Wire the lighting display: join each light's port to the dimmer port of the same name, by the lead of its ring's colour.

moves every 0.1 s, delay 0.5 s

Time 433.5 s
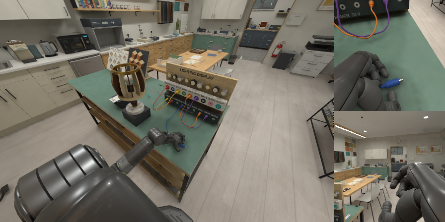C542 R626536226474549584558438554015t517526606i517568608m507544574r490540566l478539560e611603183 L523654343544587477453500412015t518474606i517432607m507456574r490459566l479461560e431631284 E537541

Lt499497500i500505500
hold
L499501501t499496500i500505500
Lt500496498i501504498r500500499l500500499
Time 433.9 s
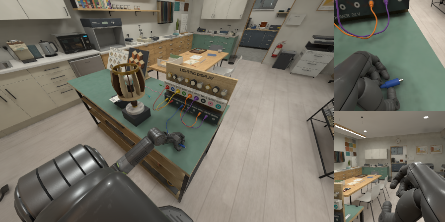C542 R626536226474549584558438554015t517526606i517568608m507544574r490540566l478539560e611603183 L523654343544587477453500412007t518470606i518438607m507456574r490459566l479461560e431631284 E537541

Lt501486493i503513492m500500497r500500497l500500498
Lt503478486i505520485l500500497
Lt503477485i505521484m500500497r500500497
Lt503475484i505523483m500500497r500500497l501500498
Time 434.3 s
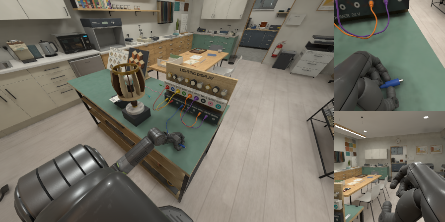C542 R626536226474549584558438554015t517526606i517568608m507544574r490540566l478539560e611603183 L523654343544587477453500412003t518468606i518443608m507456574r490459566l479461560e431631284 E537541

Lt502479488i504520487m500500497l501499498
Lt502480488i504519487m500500497r500500497l501499498
Lt503478486i505521485m500500497l500500498
Lt503476483i505523482m500500497r499500497l500500498
